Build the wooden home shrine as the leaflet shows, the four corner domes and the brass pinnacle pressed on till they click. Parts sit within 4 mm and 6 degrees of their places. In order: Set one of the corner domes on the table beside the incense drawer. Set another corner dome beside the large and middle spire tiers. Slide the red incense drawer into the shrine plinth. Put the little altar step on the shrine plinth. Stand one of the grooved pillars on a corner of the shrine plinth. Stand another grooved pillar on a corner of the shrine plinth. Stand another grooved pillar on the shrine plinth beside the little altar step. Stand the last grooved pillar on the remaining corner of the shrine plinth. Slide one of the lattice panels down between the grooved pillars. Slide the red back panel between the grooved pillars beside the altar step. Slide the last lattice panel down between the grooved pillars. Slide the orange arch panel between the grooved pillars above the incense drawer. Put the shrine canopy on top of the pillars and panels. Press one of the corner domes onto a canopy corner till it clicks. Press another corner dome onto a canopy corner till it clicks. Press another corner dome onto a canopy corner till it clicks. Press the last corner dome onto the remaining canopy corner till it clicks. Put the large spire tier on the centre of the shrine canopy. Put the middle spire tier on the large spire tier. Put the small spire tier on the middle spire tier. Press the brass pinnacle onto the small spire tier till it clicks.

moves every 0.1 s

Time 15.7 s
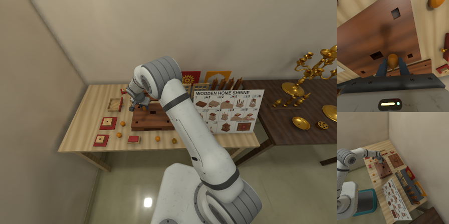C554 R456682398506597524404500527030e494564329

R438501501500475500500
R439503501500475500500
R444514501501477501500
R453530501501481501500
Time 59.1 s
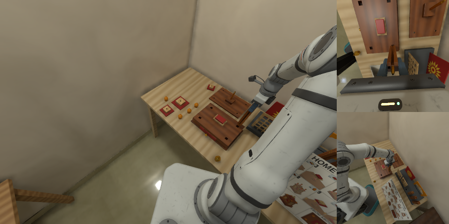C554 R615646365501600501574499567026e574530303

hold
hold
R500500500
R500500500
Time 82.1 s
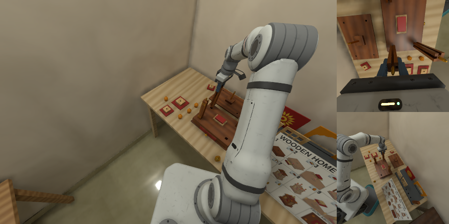C554 R579646404500600501426501433026e560541325

hold
hold
R500500500
R500502500500501500500
R500504500
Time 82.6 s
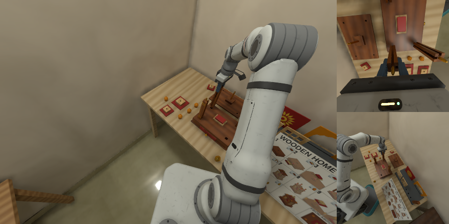C554 R579647404500600501426501433026e561541326

R500505500
R500505500
R500505500
R500505500
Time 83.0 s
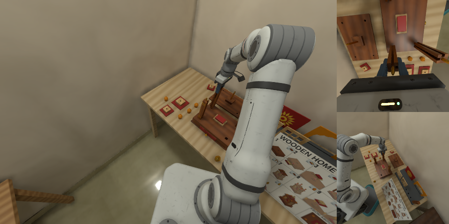C554 R579649404500600501425501433026e561542327

R500505499
R500505499
R500504500
R500504500
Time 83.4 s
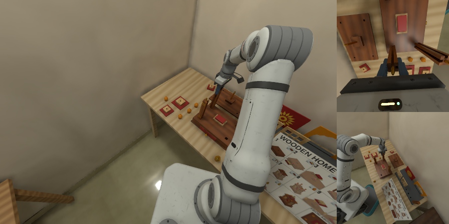C554 R579651404500600501425501433026e561543327

R500505500
R500505499
R500505499
R500504500
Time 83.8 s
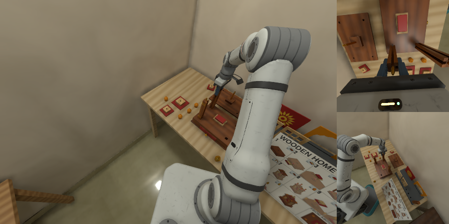C554 R579654404500600501425501433026e561544328

hold
hold
R500501500500500500515
hold
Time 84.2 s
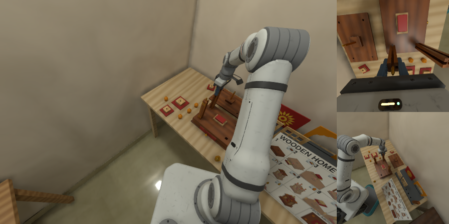C554 R579654404500600501425501433026e561544329

hold
hold
hold
hold
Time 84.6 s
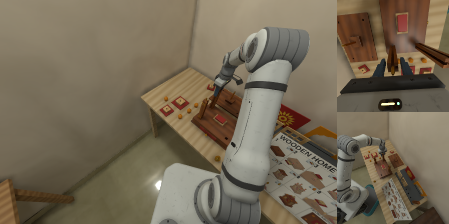C554 R579654404500600501425501433041e561544329

R500497500
R500487500
R500475500
R500465499
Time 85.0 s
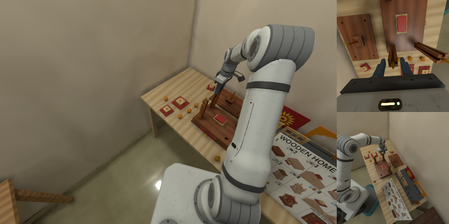C554 R579649404500600501425501433041e561542326

R501460498
R509467492
R520478484
R533487473
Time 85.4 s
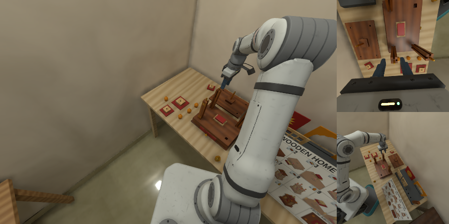C554 R585635399500600501425501433041e561536319

R542491465
R547496461
R548499460
R548500461
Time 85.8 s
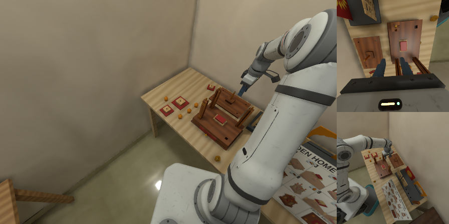C554 R605633382500600501425501433041e568531309

R548500460
R548500460
R548501461
R548502461
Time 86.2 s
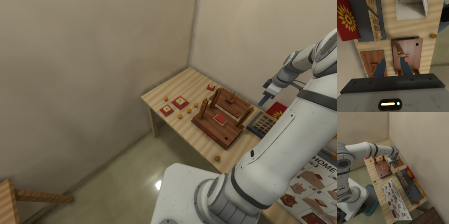C554 R626634365500600501425501433041e576529302

R548504461
R548505460
R548505460
R548505461
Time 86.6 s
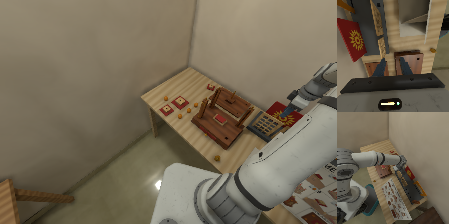C554 R647636348500600501425500433041e585530296

R548505461
R547505461
R547505461
R548505461
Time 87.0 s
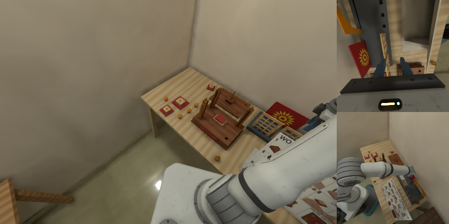C554 R667638331500600500425500433041e595534290

R548505461
R548505461
R548505461
R548505460
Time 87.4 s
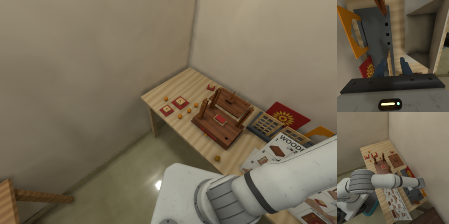C554 R688640314500600500425500433041e608541285

R548505461
R548505461
R547506461
R544505464
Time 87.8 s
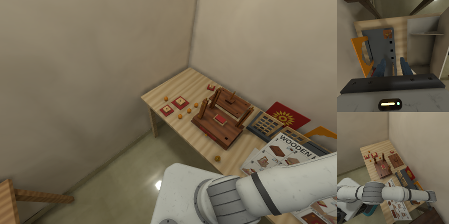C554 R708642297500600500425500433041e621552278

R539504468
R529503476
R519503484
R510501492
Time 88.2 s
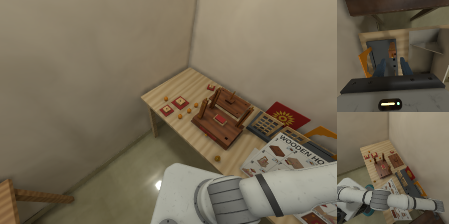C554 R719644287500600500425500433041e630563273

hold
hold
hold
hold
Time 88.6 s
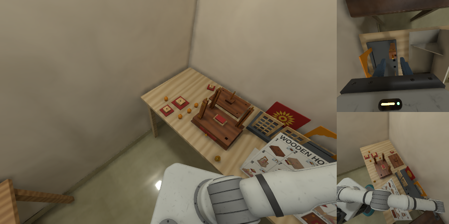C554 R720644287500600500425500433041e630564273

R500506500
R500514500500499499500
R499524500
R499529501
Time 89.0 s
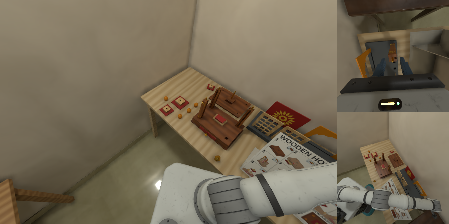C554 R720651287501600500426501433041e631565273

R500529500
R500525500
R500518500
R499513500
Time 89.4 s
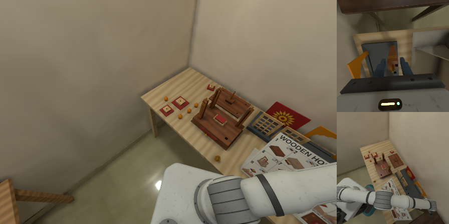C554 R720660287501600500426501433041e633569273

R500507500
hold
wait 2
R500500500500500500460
hold
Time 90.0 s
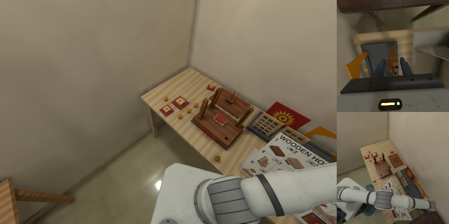C554 R720662287501600500426501433041e633570274

hold
hold
hold
hold
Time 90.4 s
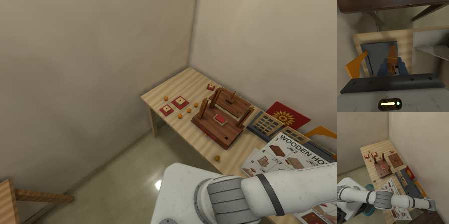C554 R720662287501600500426501433026e633570273

R500494500
R500485500
R497479501500501500500
R491478504500503500500
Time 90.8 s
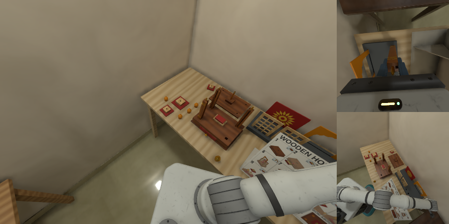C554 R719656288501600500425501434026e632568273

R479482511500507500500
R464485519500513500500
R453489527500517501500
R449492531500519501500
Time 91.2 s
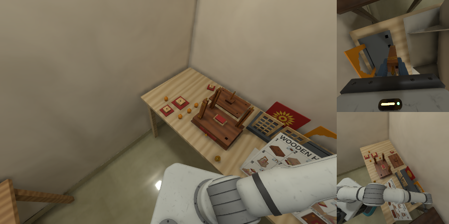C554 R703650297501600500413501450026e622554277

R449494534500519501500
R450494536500519500500
R451495537500519500500
R451495537500519501500
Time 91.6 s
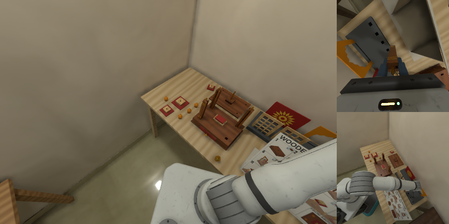C554 R681648312502600500403502477026e609542283

R451495537500519501500
R451495537500519501500
R450495536500519501500
R449495534501520500500
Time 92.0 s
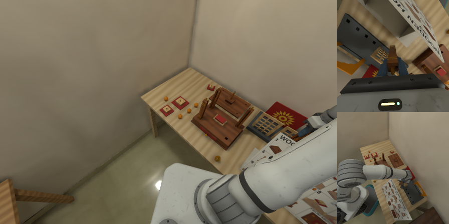C554 R660646328501600499400501505026e596534289

R448494532501520500500
R447494530500520500500
R445495526500520501500
R443495522500519501500
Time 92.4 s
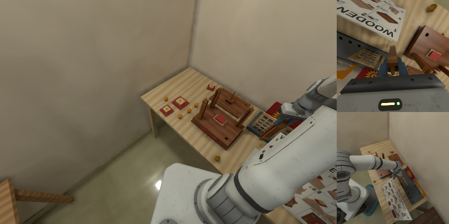C554 R640645339501600500405501531026e583529292

R442494517500519501500
R441495513500520500500
R440497508500519500500
R439498502501518501500
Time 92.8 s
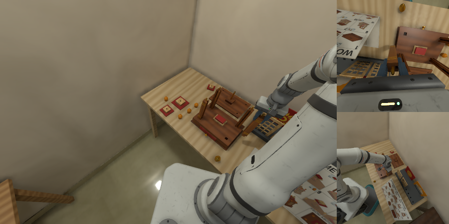C554 R611643346502600500419501559026e570523291

R442499496501517501500
R449501493500515501500
R462504494500511501500
R479509496500506501500
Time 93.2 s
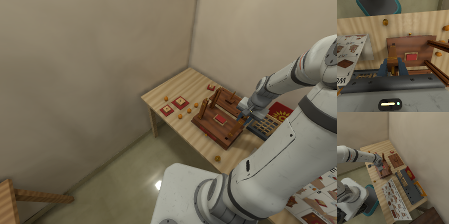C554 R591644344501600501432500574026e560520286

R492510498
R498506499
hold
hold
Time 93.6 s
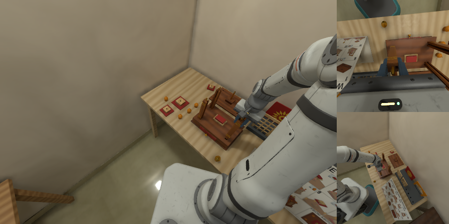C554 R590646343500600500433500574026e560520287

hold
R501501501
R500503500
R500504500
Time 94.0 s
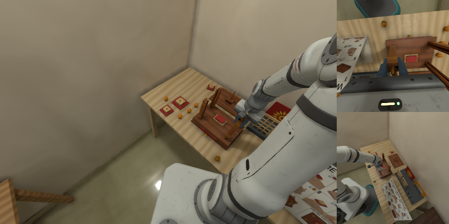C554 R590647343500600501433500574026e560520288

R500505500
R500505500
R500505500
R500504500
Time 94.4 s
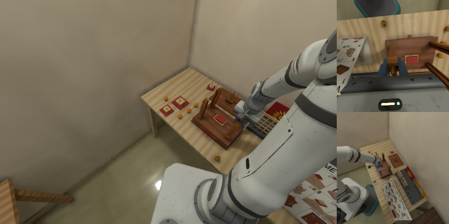C554 R590650343500600500433500574026e561521289

R500504500
R500505500
R500506500
R500505500
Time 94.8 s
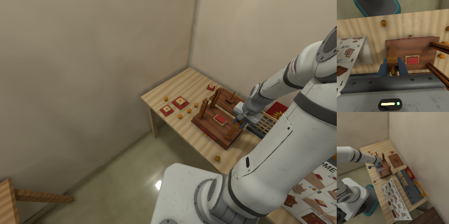C554 R590652343500600500433500574026e562522291

R499505500
R499505500
R500505500
R500503500
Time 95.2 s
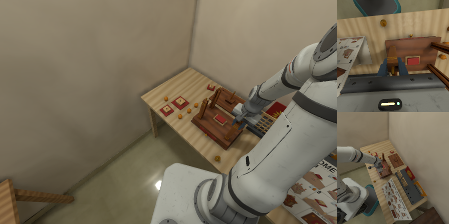C554 R590654343501600500433500574026e563522293

hold
hold
R500500499500501500512
hold
R500500500500500500500
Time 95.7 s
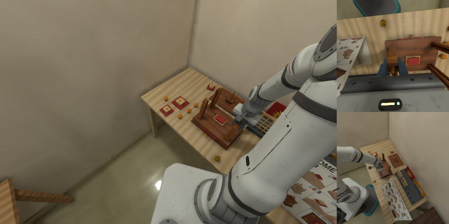C554 R590654343501600500433500575026e563522293

hold
hold
hold
R500498500
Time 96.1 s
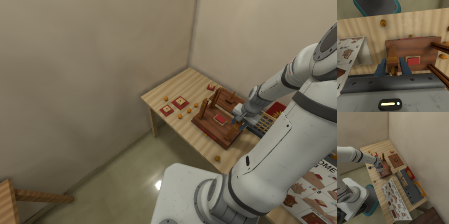C554 R590654343501600500433500574038e563522293

R500488500
R500475500
R500464499
R501460498500499500500
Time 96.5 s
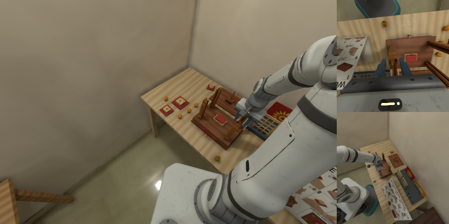C554 R590643343501600501433500574038e559520286

R510467493500495500500
R522478487500490500500
R537486478500485500500
R547491471500480500500
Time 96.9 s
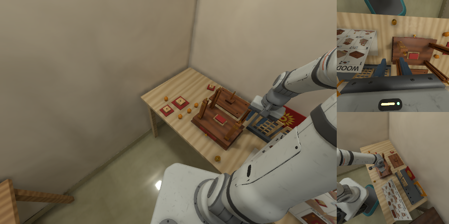C554 R602634336501600501421500561038e558517278

R551495467499477500500
R553498467499476499500
R553499467500476499500
R553499466500476499500
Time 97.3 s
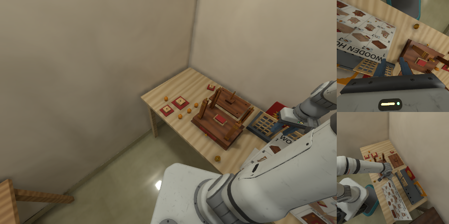C554 R621632323501600501406500535038e564518275

R554499466499476499500
R554500467499477499500
R550500469499478500500
R544499472499480500500
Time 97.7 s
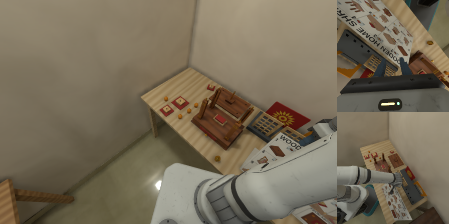C554 R646632307500600500400500497038e575521275

R533500479500485499500
R522500486500490499500
R511500493
R504500498
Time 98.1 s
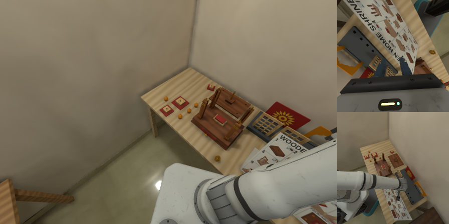C554 R654632302501600500401501485038e581523274

hold
hold
B501500501
B506500509
B515500525
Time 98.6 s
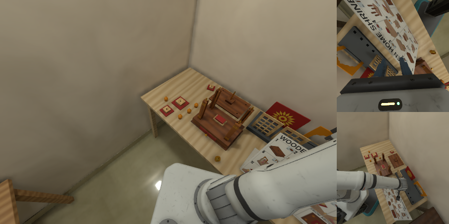C554 R654632302501600500401501485038e581523274

R500501503500499500500 B526501546
B534501565
R500500502 B539502578
B541503588
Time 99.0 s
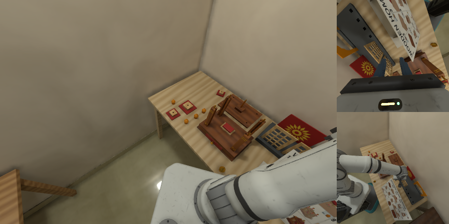C554 R654632303501600500401501484038e581523274

R499500501 B539504589
B533504582
B524505565
R500499498 B514508536
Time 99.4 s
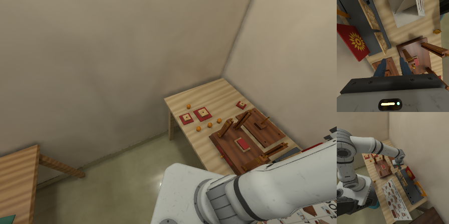C554 R654632303501600500401501484038e581523274

R499499498
R501499495
hold
hold
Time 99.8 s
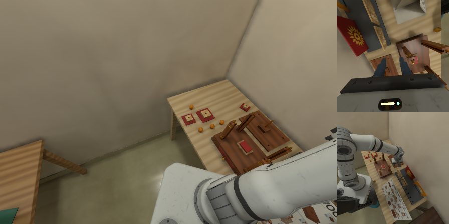C554 R654632302501600500401501484038e581523274

hold
hold
hold
hold
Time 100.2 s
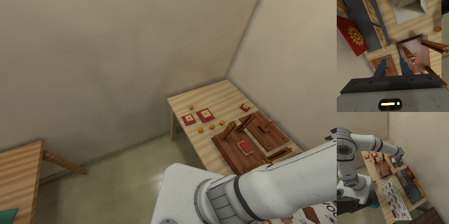C554 R654632302501600500401501484038e581523274

R506508496500497500496 B500500500
R512517491500495500500
R520527488500492500500
R524534484500489500500
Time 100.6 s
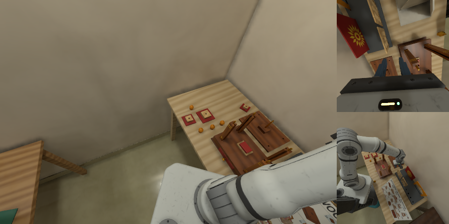C554 R659638299501600500403501477034e587526274

R525535483500488500500
R523532485500490500500
R517524489500492499500
R511516492499495499500
